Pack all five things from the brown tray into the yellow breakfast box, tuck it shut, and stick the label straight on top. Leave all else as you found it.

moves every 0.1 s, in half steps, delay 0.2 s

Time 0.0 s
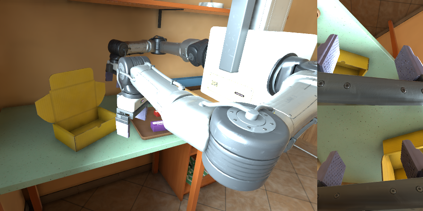C525 R447586483487599495571505429094e501543551 L487583377496600508462506408094e536545307

hold
R500496500 L500496500
R500484500e500484500 L500484500e500484500
R500468500e500468500 L500468500e500468500
R500454500e500456500 L498454499e500456500
R500448500e500456500 L500448500e500452500
R500448500e500454500 L500448500e500450500
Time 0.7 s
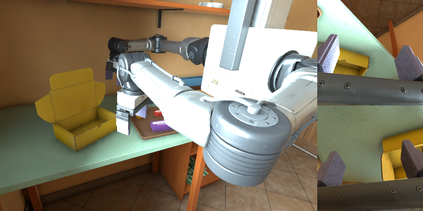C525 R447582483487599495571506429094e501540551 L487579377496600508462506408094e536541307

R500450500e500452500 L500450500e500452500
R500454500e500452500 L500454500e500454500
R500454500e500454500 L500454500e500454500
R500456500e500456500 L500456500e500454500
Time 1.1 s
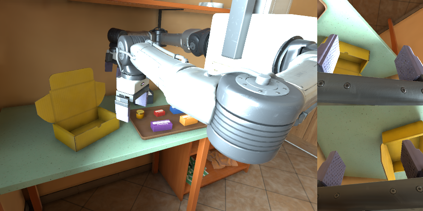C525 R447572483487599495571505429094e501530551 L487569377496600508462506408094e536531307

R500456500e500456500 L500456500e500456500
R500456500e500456500 L500456500e500456500
R500462500e500456500 L500462500e500460500
R500476500e500462500 L500476500e500468500
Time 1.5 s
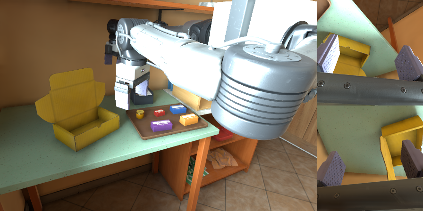C525 R447561483487599495571505429094e501519551 L487558377496600508462506408094e536520307

hold
R500498500
hold
L500496500
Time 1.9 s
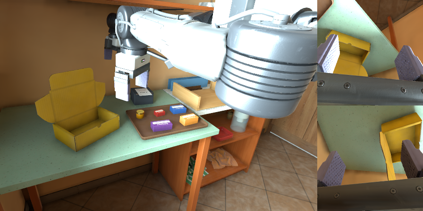C525 R447557483487599495571505429094e501514551 L487554377497600508462506408094e536516307

hold
hold
R504502495496498499500
R509508484488496497500
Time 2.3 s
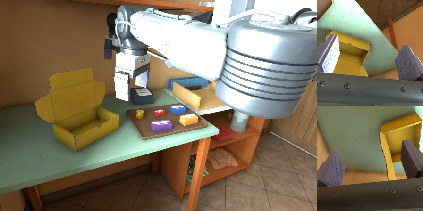C525 R447557483487599495571505429094e501514551 L487554377496600508462506408094e536516307

R517516469479492494500
R525522455467490491500
R535524441458488488500e519544505
R540520428445488487500e522552502
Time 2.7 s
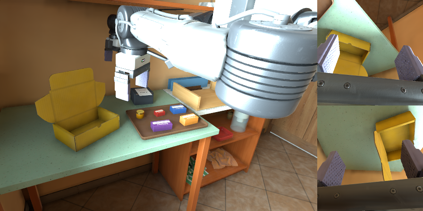C525 R449559479491598484573496432094e503518552 L487554377496600508462506408094e536516307

R542512420437488489500e533560507
R544500417426494490500e539572502
R541484418420500490500e549578503
R531468424415510491500e554584498
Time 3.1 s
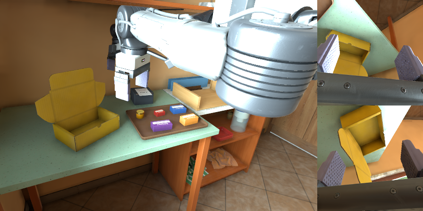C525 R457562464501585447577465446094e509530553 L487554377497600508462506408094e536515307

R519454439412520495500e564584495
R503446457412532495500e572584493
R488446484415542493500e580582489
R472452511420554490500e586580482
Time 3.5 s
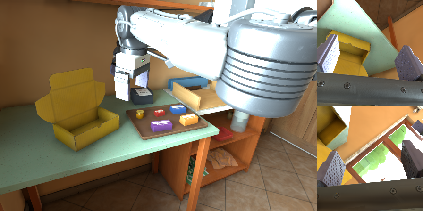C525 R463555450498540408571436470094e521546552 L487554377497600508462506408094e536515307

R459466536429564485500e591574479
R455488560439570479500e594566476
R456512579449572474500e595560472
R463536589461572469500e596552468
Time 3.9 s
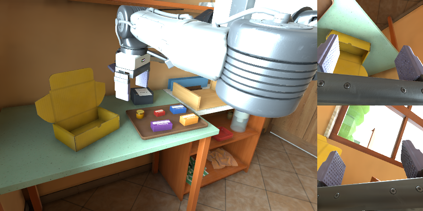C525 R458547452467496406558420484094e534557550 L487554377497600508462506408094e536515307

R473556592471570463500
R488572590478564459500e587538464
R502582585483556456500e582530464
R513586574487546457500e574524466
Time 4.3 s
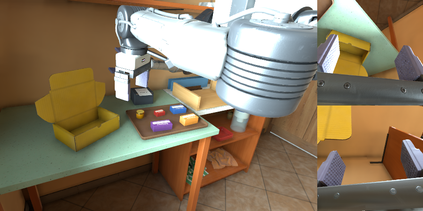C525 R450553469424484437531406486094e552568544 L487554377497600508462506408094e536515307

R520582562491538458500e564518470
R526574549494532463500e555514474
R527562537496524468500e544508477
R524548525497516474500e534506482
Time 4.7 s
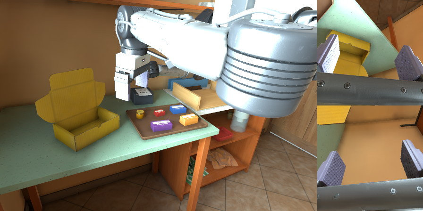C525 R453572485405509470494401492094e570574536 L487554377497600508462506408094e536515307

R517532515498510483500e522502489
R509516506
R501504502501502498500
hold
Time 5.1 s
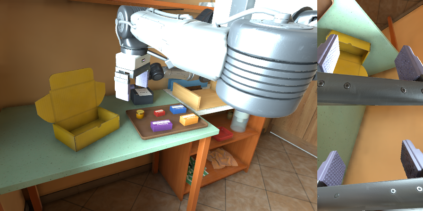C525 R457581490405523480478403495094e575574534 L487554377497600508462506408094e536515307

hold
hold
R500498500 L500498500
R500488500e500490500 L500488500e500492500
R500474500e501476498 L500474500e500478500
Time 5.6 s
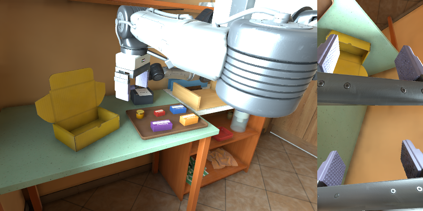C525 R457581490405523480477403495094e575574534 L487554377497600508462506408094e536515307

R500460500e500460500 L500460500e500462500
R500452500e499454502 L500452500e500454500
R500444500e496450505 L500444500e500448500
R500450500e497454503 L500448500e500452500
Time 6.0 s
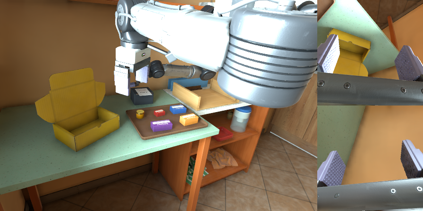C525 R457576490405523480477403495094e575570534 L487549377496600508462506408094e536511307

R500454500e499456502 L498454499e500456500
R500458500e500458500 L500460500e500458500
R500458500e500458500 L500458500e500458500
R500462500e501460498 L500460500e500460500
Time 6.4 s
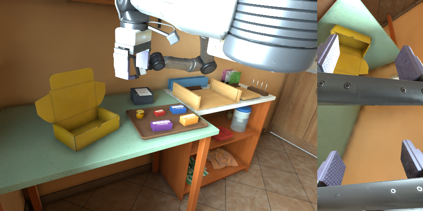C525 R457564490405523480477403495094e575558535 L487537377496600508462506408094e536499307

R500462500e501460498 L500462500e500460500
R500458500e500458500 L500460500e500458500
R500458500e500458500 L500458500e500458500
R500458500e500458500 L500458500e500458500
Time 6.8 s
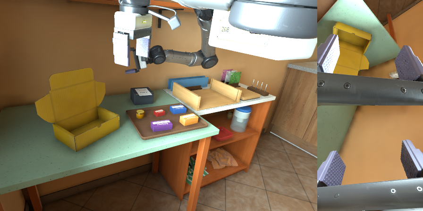C525 R457557490405523480477403495094e575552534 L487530377497600508462506408094e536493307

R500460500e501458498 L500460500e500460500
R500466500e504460495 L500466500e500462500
R500480500e504470493 L500480500e500472500
Re503488497
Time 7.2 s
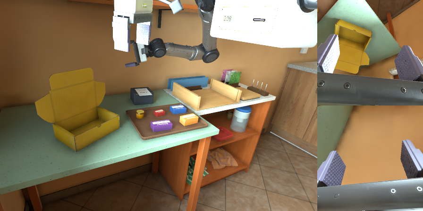C525 R457548490405523480477403495094e575543535 L487521377496600508462506408094e536484307

hold
R500498500 L500498500
hold
hold
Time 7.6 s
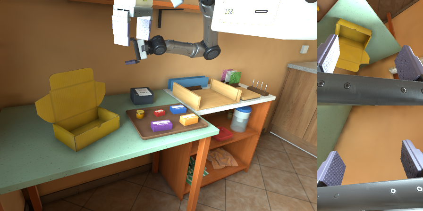C525 R457546490405523480477403495094e575539534 L487519377497600508462506408094e536481307

R516514500501502490500 L503514503509488498500
R536530504502506478500 L504532507521476498500
R564552507505510460500 L509554513535460495500
R587568509508514446500 L511566513543448495500
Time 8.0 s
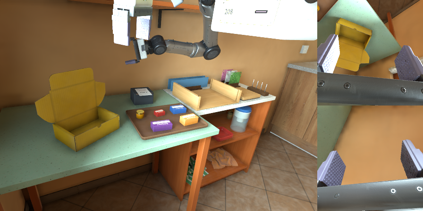C525 R459548490406528481473404495094e577538535 L487520377497599512467510406094e538484306

R601578511511518439500 L513572512544440491500
R607582511512520435500 L517574507543438487500
R609584511510518432500e520484503 L519572499542438484500
R613582512510518432500e512488501 L521570493542436484500
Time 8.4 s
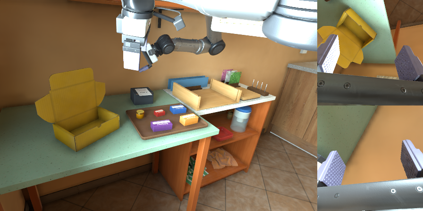C525 R477562492421561493439421494094e584531538 L489534380492592538503538408094e549502301

R615582511511518430500e507496498 L526570488538436481500
R615580511513518431500 L530572481537436479500
R609576509512518435500 L534572476535436478500
R603568510511518439500 L541574472534434476500
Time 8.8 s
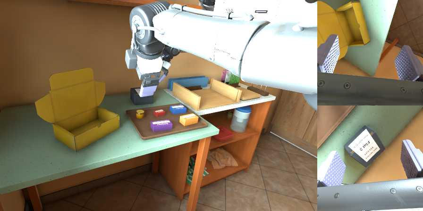C525 R497576494453588506412453498094e586529538 L493547378482581555542557430094e561514298

R581554506507514450500 L548574468532434474500
R555536505505510466500 L554574463530436473500
R529518502503504482500 L564574457528436472500
L573576454526434472500
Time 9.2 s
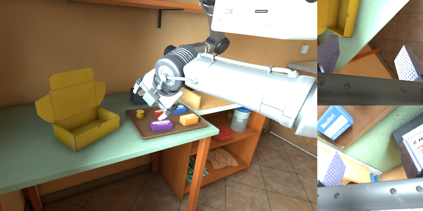C525 R519591496497599516400495508094e586532536 L502564372465570562579558479094e587527295

L584576450525434469500
L593574449525434469500
L604570446522434471500
L612564446520434472500
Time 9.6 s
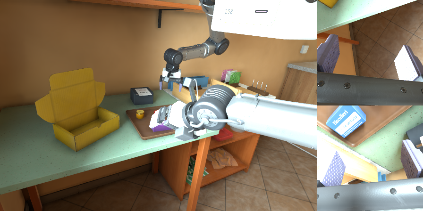C525 R522592497502599517400500509094e586532536 L518579362452568556587540528094e612531295

L620556448520436472500
L626548449518440474500
L627538452515444475500
L622528455512450478500
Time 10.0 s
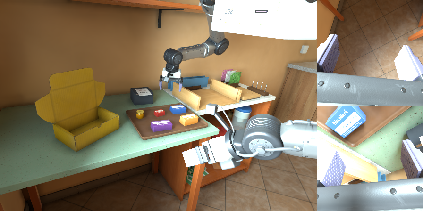C525 R521592497502599517400500509094e586532536 L542592351443571541570516570094e639527299

L596518466511462484500
L566512477507474489500
L532508488504486495500
hold
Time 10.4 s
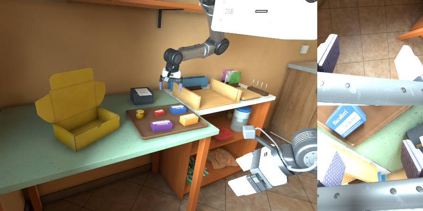C525 R522592497502599517400500509094e586532536 L564597343441576529546501589094e656518303

hold
hold
hold
B502500495
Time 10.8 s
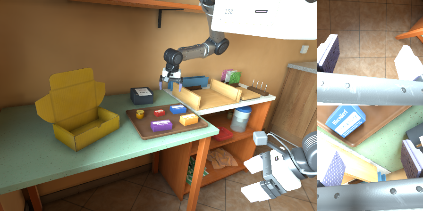C525 R521592497502599517400500509094e586532536 L567597342441576527542500591094e657518304

B507500486
B512500475
R496500499 B518500466
B523501456
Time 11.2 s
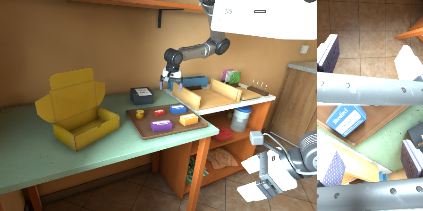C525 R522592498502599517401500513094e588532535 L562598342443576529545500589094e651518300

B528502447
B532503439
B536505432
B539507427
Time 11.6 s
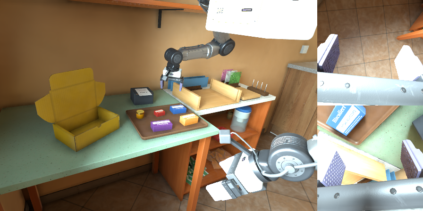C525 R524593501504599516403500525094e592532530 L544598341447576536556500583094e632518291

B542510422
B544513418
B544516415
B544518414
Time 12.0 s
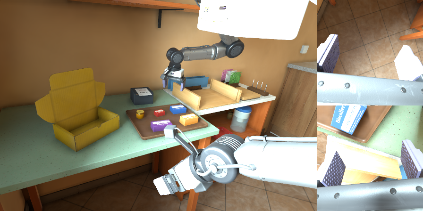C525 R528592502508599515412500547094e602532513 L509598342457576548574500567094e578518272

B542521415
B540523417
B537525420
B533525423
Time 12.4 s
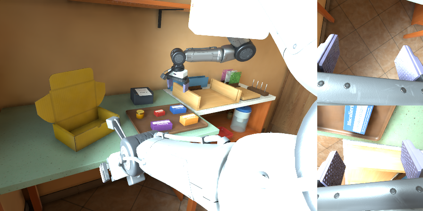C525 R534592498511599512426500567094e609532491 L477597348470576557588500547094e526518263

B529525428
B525523436
B521521443
B516519451
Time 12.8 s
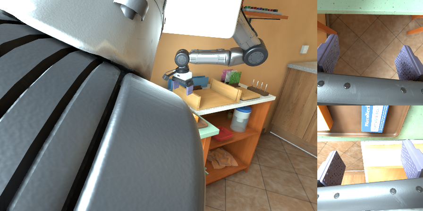C525 R540592490514599510442500581094e612532467 L453597355482576562596500528094e484518261

B512516460
B509512470
B506508481
B503504491
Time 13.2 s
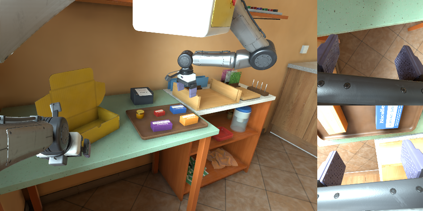C525 R544593484515599508452500588094e612532453 L441597360490576564599500516094e460518264

hold
hold
hold
hold
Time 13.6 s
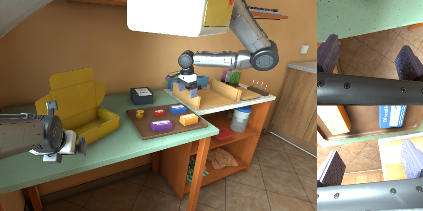C525 R544592483515599508453500588094e612532451 L440597361491576564599500514094e457518264

R498504501501518502483
R495506503502538507500
R493512504503562511500
R490514508505578514500
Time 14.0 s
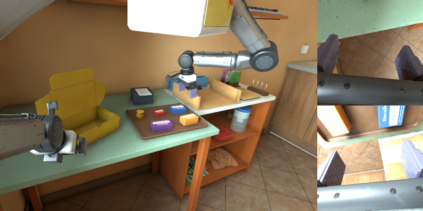C525 R544593484514599507465499594094e611534447 L440598361491576564599500514094e457518264

R489516509506586516500
R487516509506588516500e435544412
R489516509506590516500e426542413
R487516509506590516500e422540421
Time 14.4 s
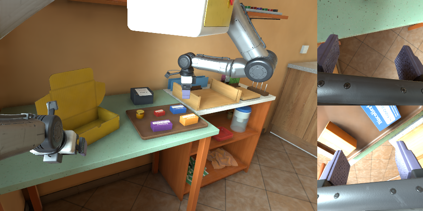C525 R542596485507600504515495599077e604540435 L440597361491576564599500514094e457518264

R489516511506588514500e420534430
R489516511506588514500e414532435
R489514511507590512500e411528445
R491516510506590510500e431520465
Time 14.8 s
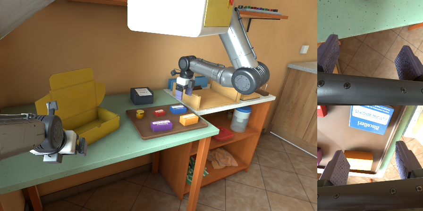C525 R539599488498600507577497564077e584550416 L440597361491576564599500514094e457518264

R492516512503590503500e459514491
R494516513502590501500e478512506
R493516511500590500500e482512512
R492516508500590500500e484512514
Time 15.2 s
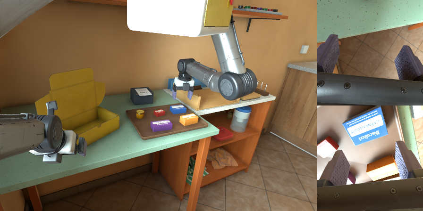C525 R537603490500599510600500504077e573554412 L440598361491576564599500514094e457518264

R491514510500592500500e481514516
R493516511500592500500e477514515
R493514511500590500500e472514513
R494516509500588500500e466514511
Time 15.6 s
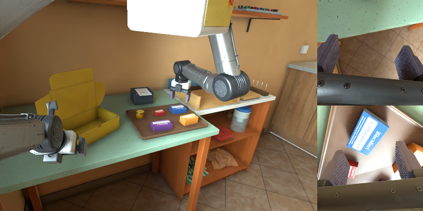C525 R536606492506599508582500442077e569556415 L440597361491576564599500514094e457518264

R494512507500572500500e469512508
R495508503500552500500e487508509
R498504501501528498500e500504508
hold
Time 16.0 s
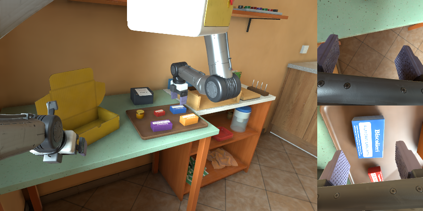C525 R534609493509600504542500409077e564559417 L440597361491576564599500514094e457518264

hold
hold
R500514500
R500528500
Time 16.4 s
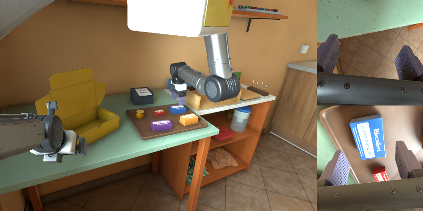C525 R534609493510599504538500408077e564559417 L440597361491576564599500514094e457518264

R498542499
R498548499
R498546499
R498536499501500502472
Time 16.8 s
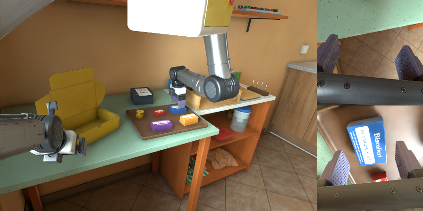C525 R534617493510599504539500408077e563559418 L440597361491576564599500514094e457518264

R500520500
R500508500500500500500
hold
hold
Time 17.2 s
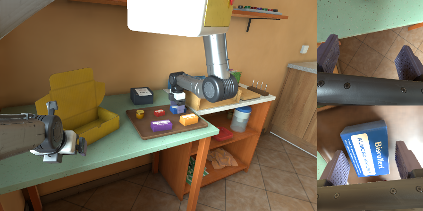C525 R534622493509599504539500408074e562560418 L440597361491576564599500514094e457518264

R500498500
hold
hold
hold
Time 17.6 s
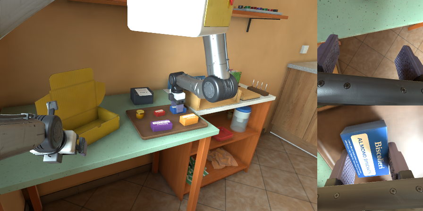C525 R534621493510599504539500408053e562560418 L440597361491576564599500514094e457518264

R500500500500502500493
R500500500500502500504
R500500500500500500500
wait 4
Re522498510
Re549492526
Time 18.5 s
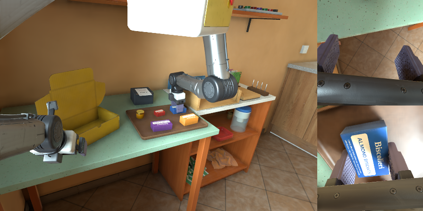C525 R534622493510599504538500408053e562560418 L440597361491576564599500514094e457518264

Re568488539
Re570486546
Re569484550
Re566482555
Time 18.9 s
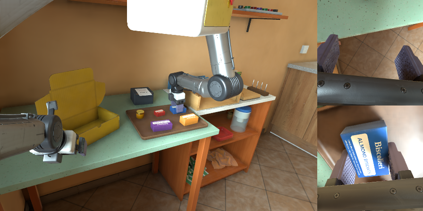C525 R534622493510599504538500408053e574558425 L440597361491576564599500514094e457518264

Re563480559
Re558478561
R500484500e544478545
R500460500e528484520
